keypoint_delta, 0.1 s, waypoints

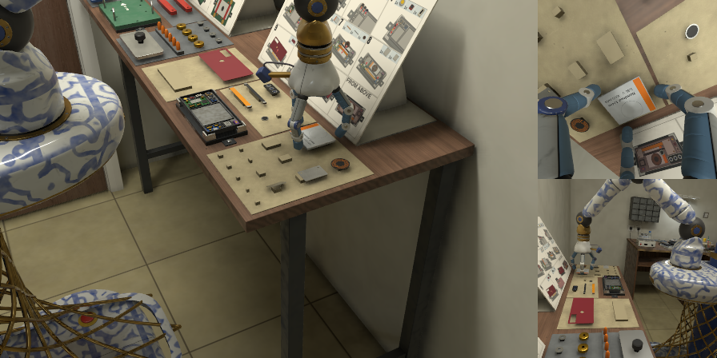R 73 610 972, 0 100 -1, 55 0 84, 84, tips 0 -50 146, 43 25 146, -43 25 146. Base. Camera 1436, -1 60 80, 100 2 0

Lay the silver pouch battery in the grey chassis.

R499508501504499504498499497t500500500i500500500m500500500 B501499500
